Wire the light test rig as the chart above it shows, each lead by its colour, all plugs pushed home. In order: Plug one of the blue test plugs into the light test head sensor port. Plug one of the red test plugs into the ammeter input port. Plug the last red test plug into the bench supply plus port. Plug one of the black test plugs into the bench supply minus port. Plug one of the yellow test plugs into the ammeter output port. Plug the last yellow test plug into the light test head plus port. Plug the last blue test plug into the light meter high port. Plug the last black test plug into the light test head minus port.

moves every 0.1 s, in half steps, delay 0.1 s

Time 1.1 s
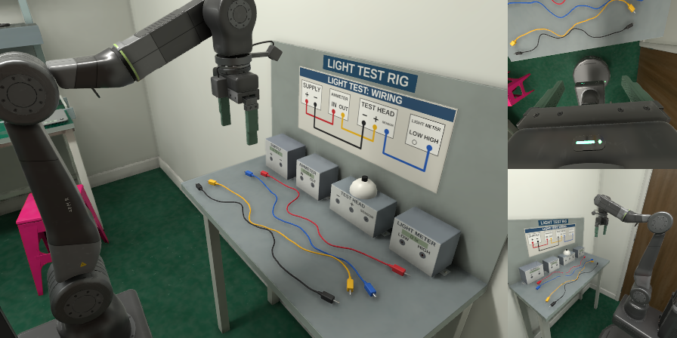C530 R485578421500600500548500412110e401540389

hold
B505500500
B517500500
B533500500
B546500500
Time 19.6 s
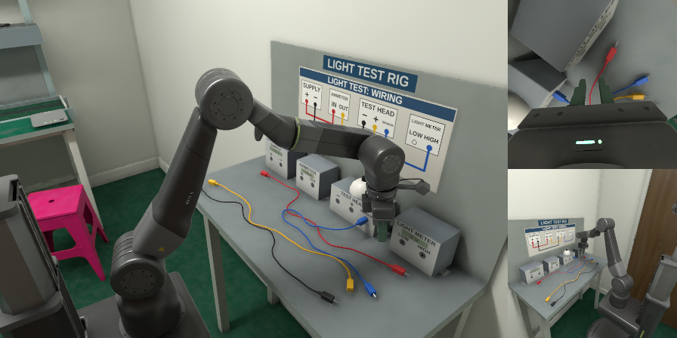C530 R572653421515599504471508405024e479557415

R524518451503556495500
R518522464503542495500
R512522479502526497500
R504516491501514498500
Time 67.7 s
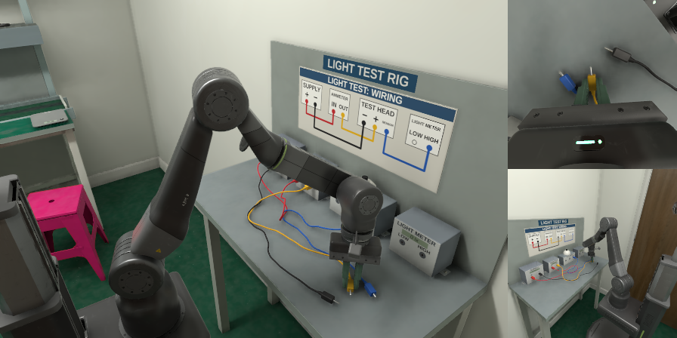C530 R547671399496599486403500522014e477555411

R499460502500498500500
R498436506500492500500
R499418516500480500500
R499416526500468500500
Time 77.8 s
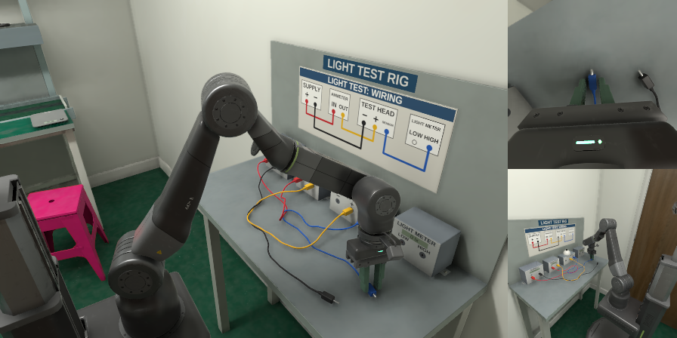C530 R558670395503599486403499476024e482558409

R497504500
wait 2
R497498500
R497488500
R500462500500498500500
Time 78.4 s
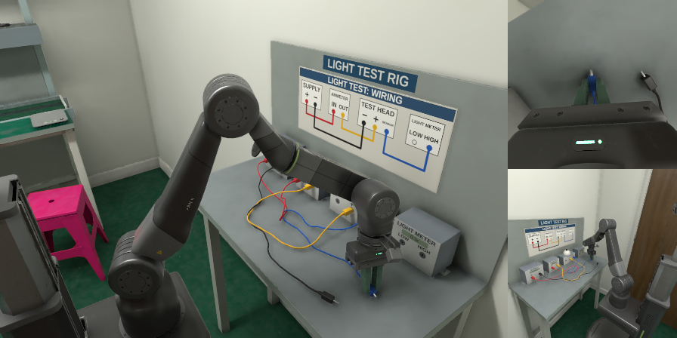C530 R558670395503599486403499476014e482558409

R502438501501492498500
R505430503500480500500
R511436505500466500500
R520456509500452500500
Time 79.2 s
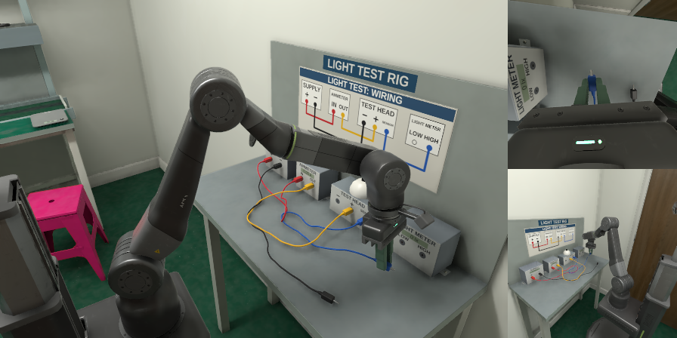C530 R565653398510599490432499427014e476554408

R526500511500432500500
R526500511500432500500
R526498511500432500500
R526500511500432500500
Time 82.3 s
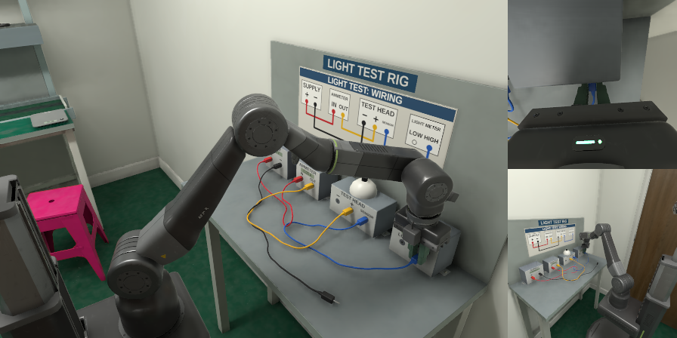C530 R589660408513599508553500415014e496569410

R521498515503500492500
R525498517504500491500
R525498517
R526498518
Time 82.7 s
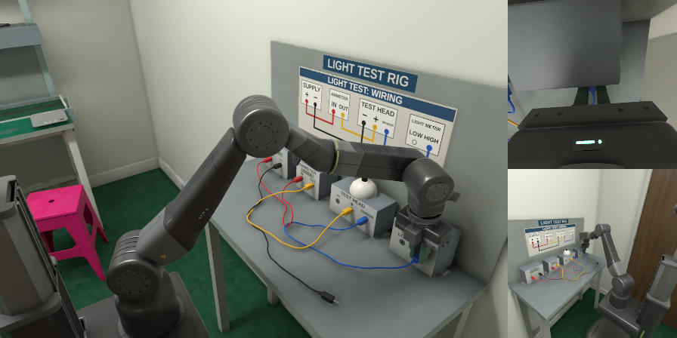C530 R590660409513599509553501416014e497570410

R531498519504500491500
R536498522
R505504503500500500500
hold
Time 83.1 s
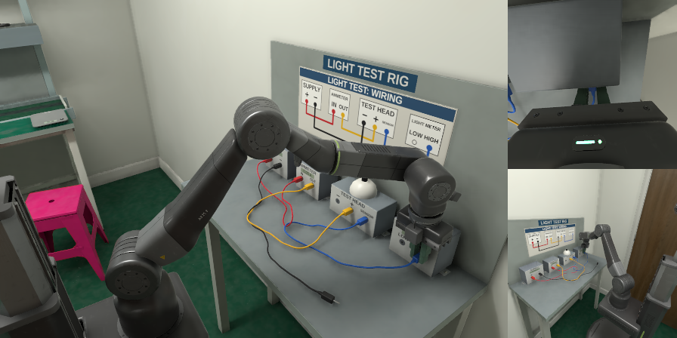C530 R590660409512599509554501416014e498571410

R504504505500500500500
hold
R507504507
hold
hold
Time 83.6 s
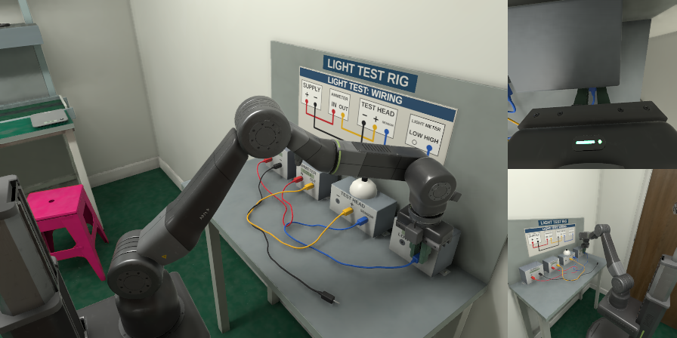C530 R590660409511599509554501416014e497570410

R504504505
R500504503
R499504502
R497504500
hold
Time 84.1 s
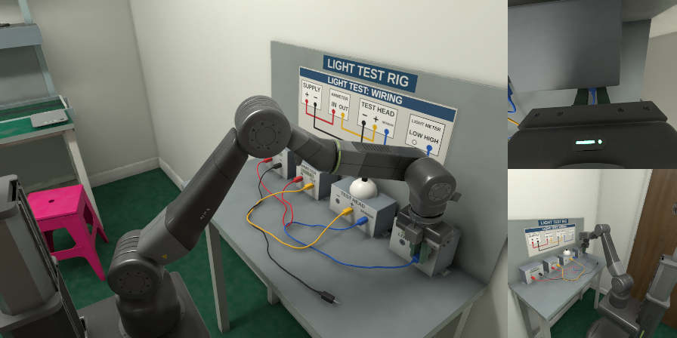C530 R590660409511599509554501416014e497570410

hold
R497502500500500500510
hold
R499500502
hold
R499498502
R499496502
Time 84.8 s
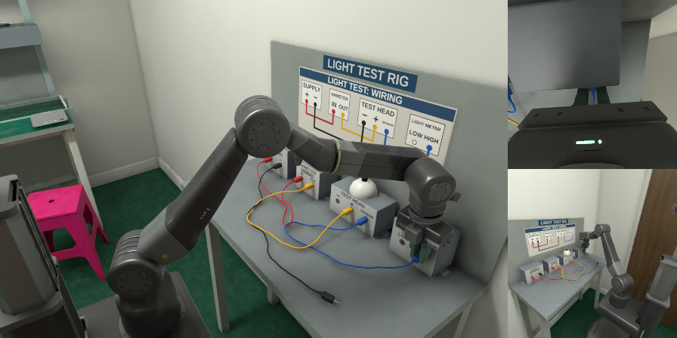C530 R590660409512599509553501415022e497570410

R494492498
R491484496
R481472492
R470462487500504500500
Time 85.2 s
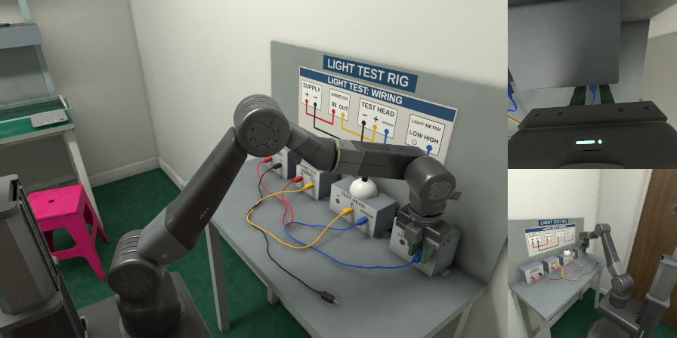C530 R590659409512599509553501416024e496569410

R458460480500514500500
R444470478499526502500
R428486477499540502500
R417500476498554499500
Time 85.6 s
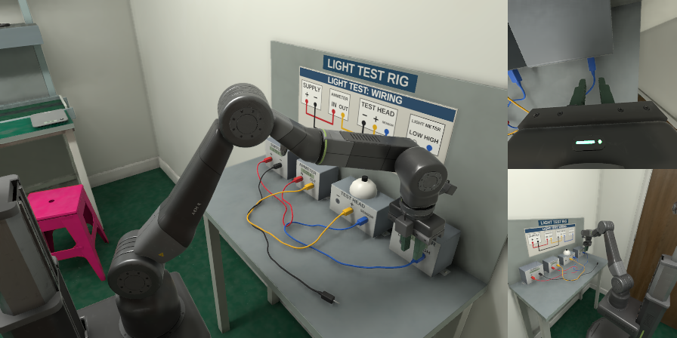C530 R579651404512599507541501409024e484559407

R409504473498562499500
R403506474500564500500
R400508472499566502500
R401508470499568502500
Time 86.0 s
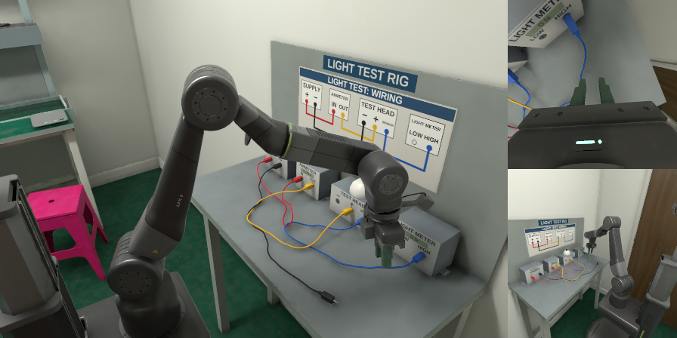C530 R562652399514599501501501400024e472552406

R405512472500566500500
R409516473500562500500
R424520479499552502500
R443524484499540502500
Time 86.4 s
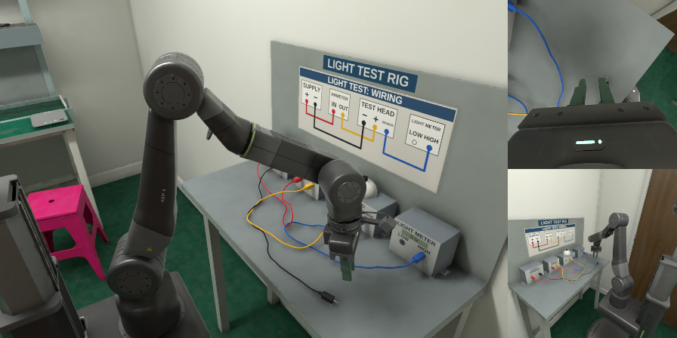C530 R541655393513599494453501412024e458546405

R465522490499524502500
R483518496500512500500
R494512498500504500500
R497506500
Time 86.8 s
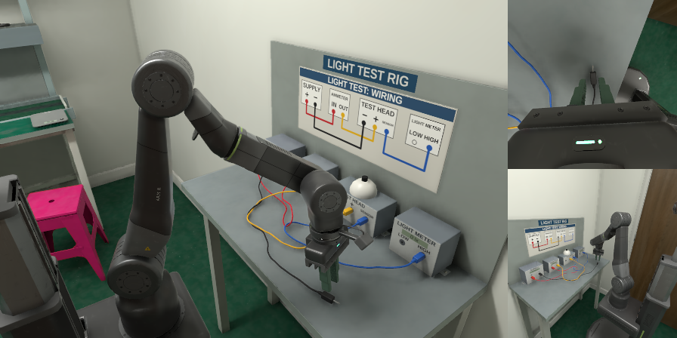C530 R533661390511599491435500424024e455545404

hold
hold
hold
R497504500
R497510500
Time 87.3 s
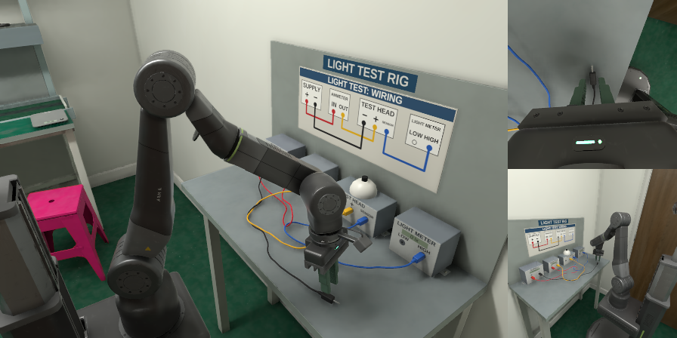C530 R533661390510599491435500424024e455545405

R498520503
R498530503
R496536502
R497534500500502500476
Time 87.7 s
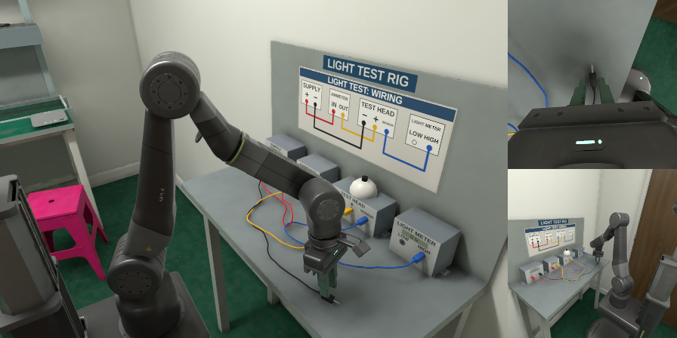C530 R532666391510599491435500424024e458546405

R497524500
R500510500
R500502500
hold
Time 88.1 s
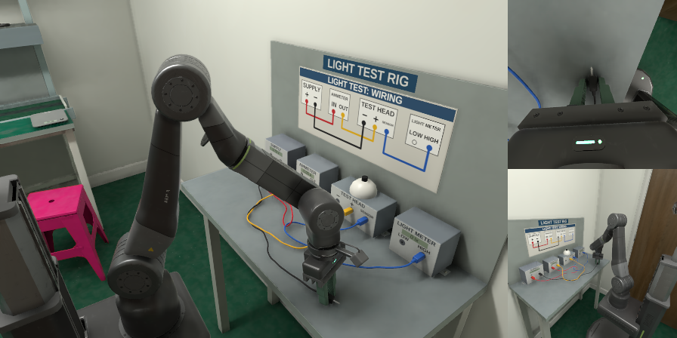C530 R532671391510599491435499424022e462547405

hold
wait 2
R497494500
R497486500
R499464504500498500500
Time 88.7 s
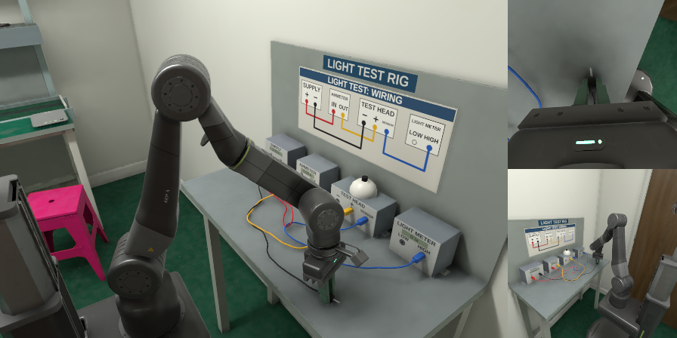C530 R532670391510599491435499424014e462547405

R500442510500494500500
R502422528500486500500
R506410551500476500500
R508414576500464500500
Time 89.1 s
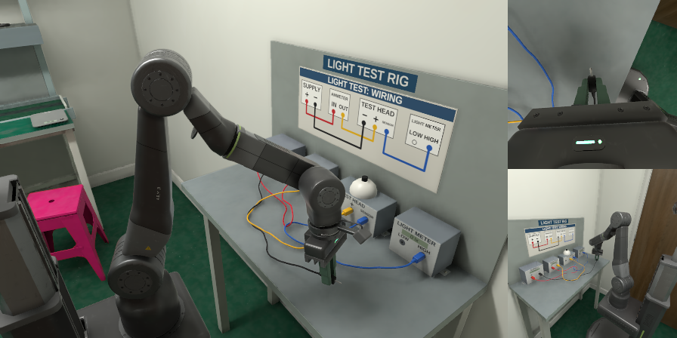C530 R533657395511599491441499419014e454545405

R510428597500452500500
R512454608502446501500
R514476612502444501500
R516492614502444501500
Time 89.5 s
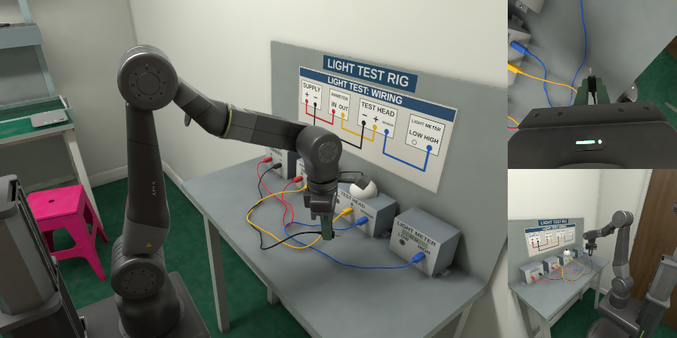C530 R535643417513599496474499403014e446543408

R515500615502444501500
R514510612500444500500
R514522612501444498500
R517544612503446500500
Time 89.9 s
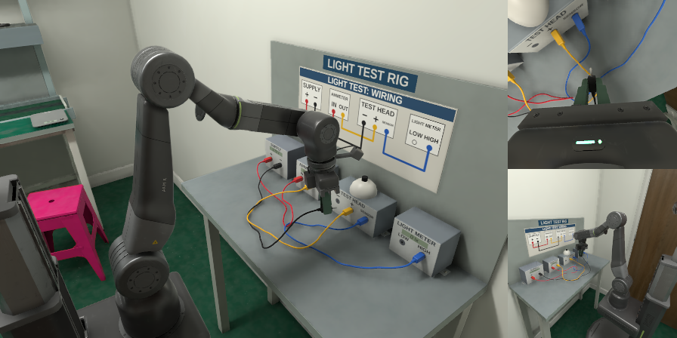C530 R539644442513599501517499401014e451545416

R522564605502450501500
R524568588502460501500
R525562566503472500500
R519540540501484498500
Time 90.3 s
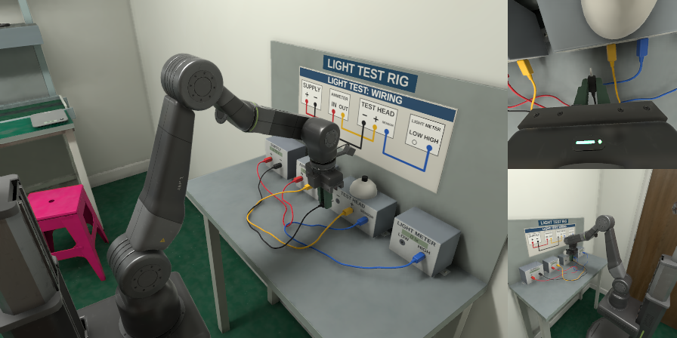C530 R544657463511599506549500413014e462551428

R513518519
R507504507
R503502502
hold
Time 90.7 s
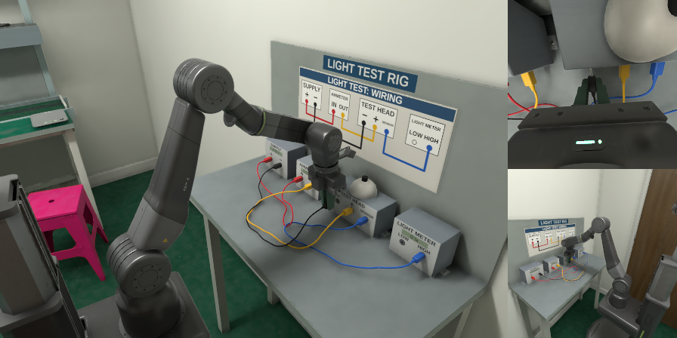C530 R547661468511599507553500415014e467555432

R501498498
hold
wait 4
R500500497
hold
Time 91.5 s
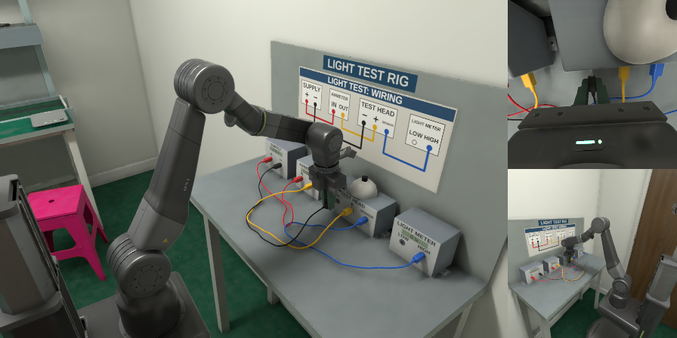C530 R547661468511599507553500415014e468555433

hold
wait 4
R500498500
R503496502503498500500
R508496503
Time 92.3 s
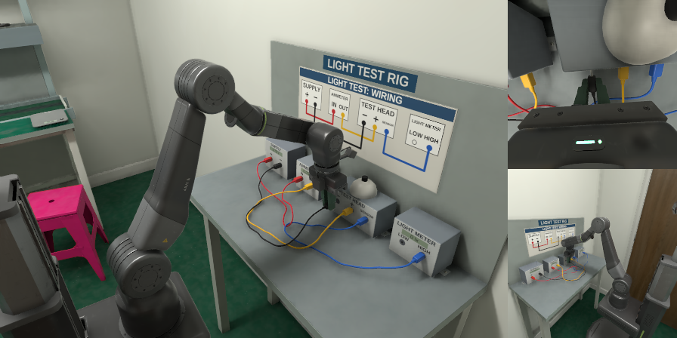C530 R547661468511599507553500415014e468555433

R509496504
R508498506
R508498506
R508498506502500497500
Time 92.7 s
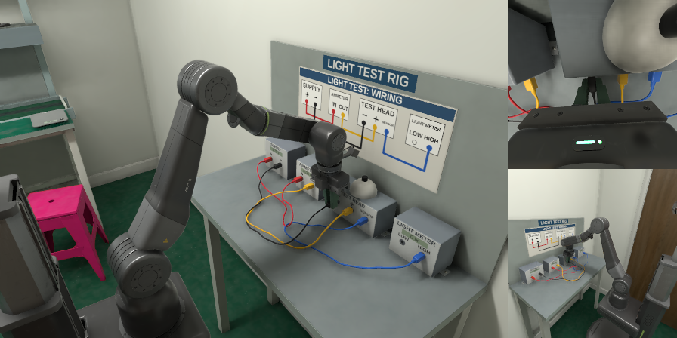C530 R549661469511599508554501416014e469556433

R511498508
R515498510502500494500
R518498510
R518498510503500495500
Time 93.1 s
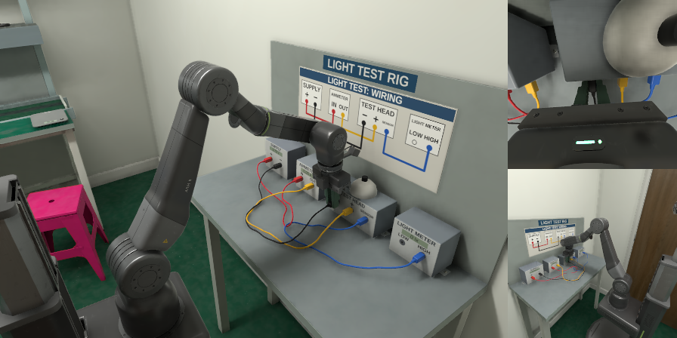C530 R550661469512599508554500416014e470556434

R521498512505500493500
R524498514
R527498517506500492500
R531498519
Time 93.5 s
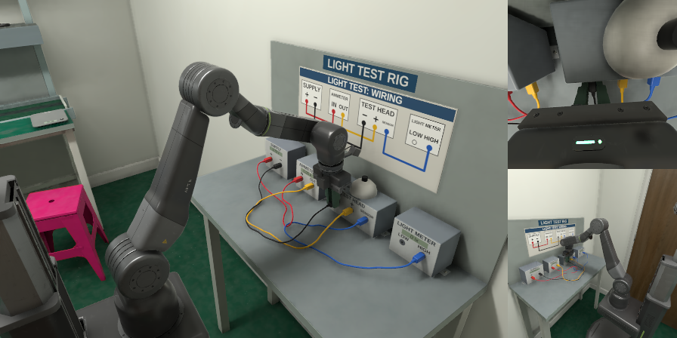C530 R551661470512599508554500416014e471557434

R534498521
R534498521
R503502502500500500500
hold
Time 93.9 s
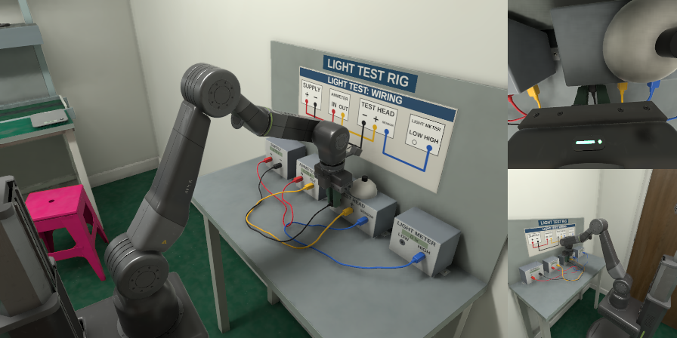C530 R552661470511599508554501416014e472558435

hold
hold
hold
hold
R502504501
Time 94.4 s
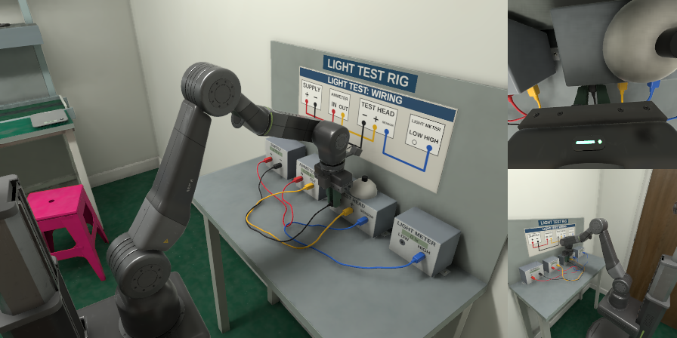C530 R552661470511599508553501416014e471557434

R498504499
R495502497
hold
R493502495
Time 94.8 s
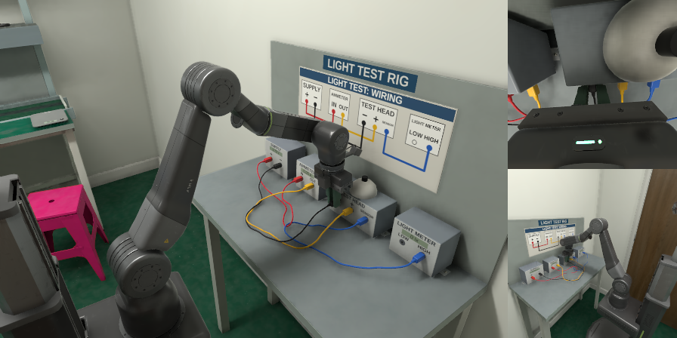C530 R552661470512599508554501416014e471557434

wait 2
R495502497500498500510
R497500498
R498500499
R500498500
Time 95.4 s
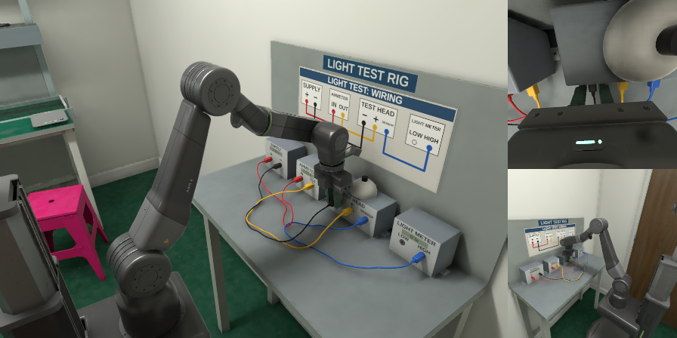C530 R551661470512599508554501416024e470557434

R500496500
R498494499
R495490497
R490484493
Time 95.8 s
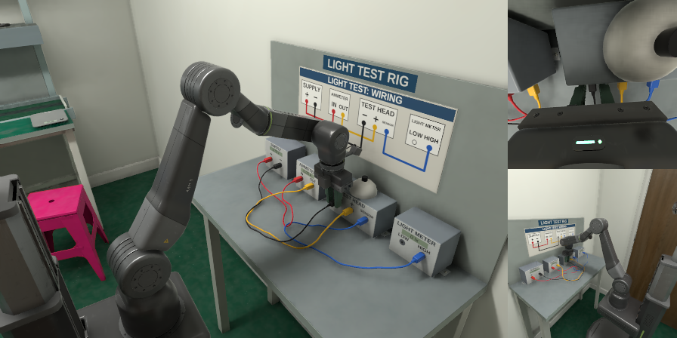C530 R551660470512599508554501416024e471557434

R482468487
R471452482500500500518
R461444475
R455442471500500500536
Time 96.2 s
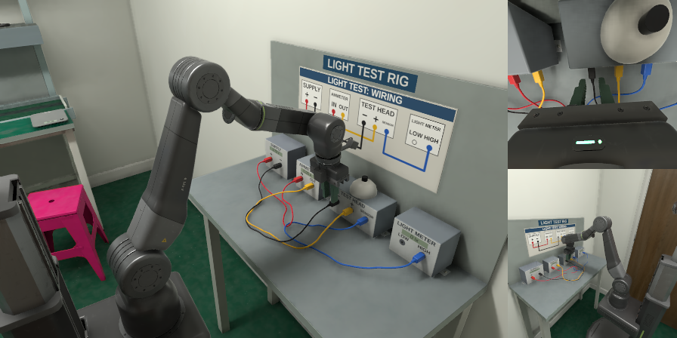C530 R547653467512599508554501416024e465553430

R448440466
R444440465
R449448469
R458458473
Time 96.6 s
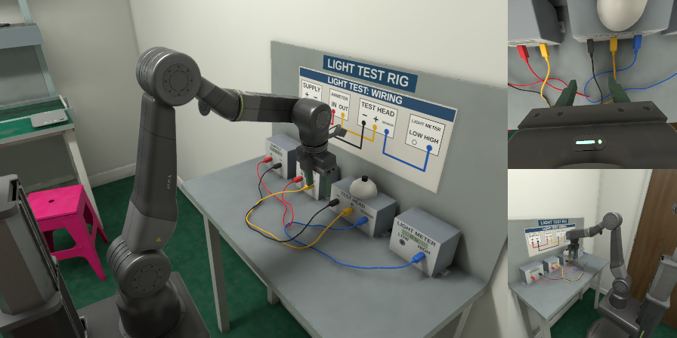C530 R535640460512599509554501416060e452546422

R472472481
R485484490
hold
hold
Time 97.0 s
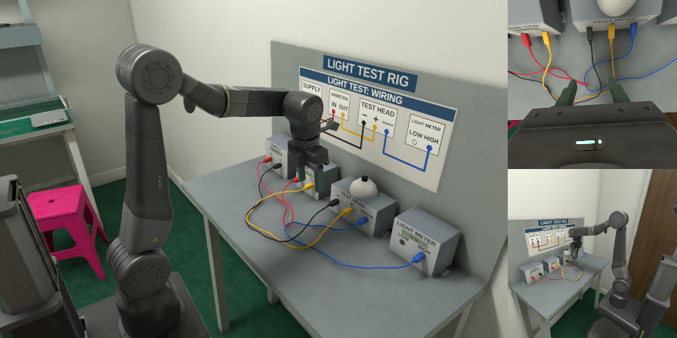C530 R530635457512599509554501416060e445543416

hold
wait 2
R497498500
hold
hold
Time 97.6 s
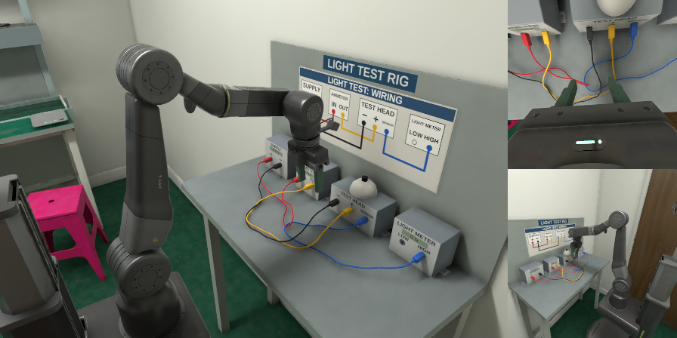C530 R530635457512599508554501416060e445543416

hold
hold
hold
hold
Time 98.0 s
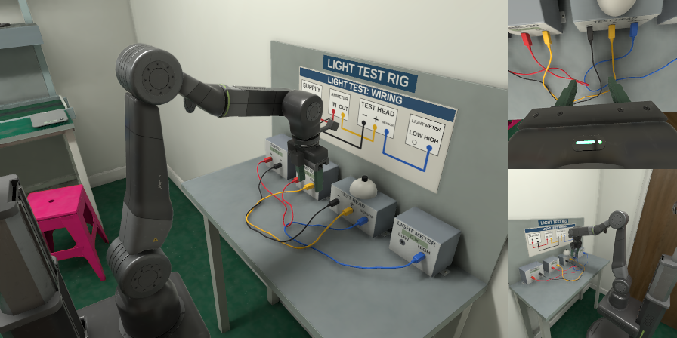C530 R530635457512599508554501416060e445543416

hold
hold
hold
hold
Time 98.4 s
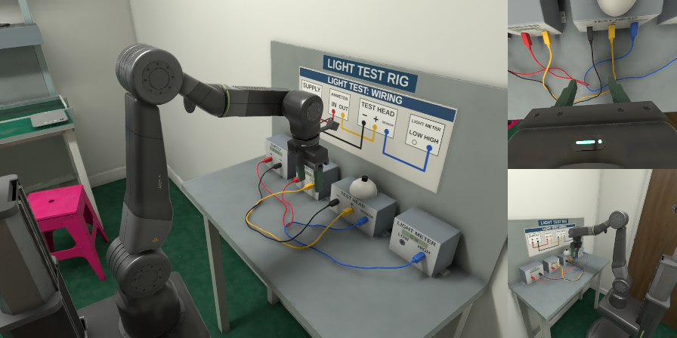C530 R530635457512599508554501416060e445543416

done
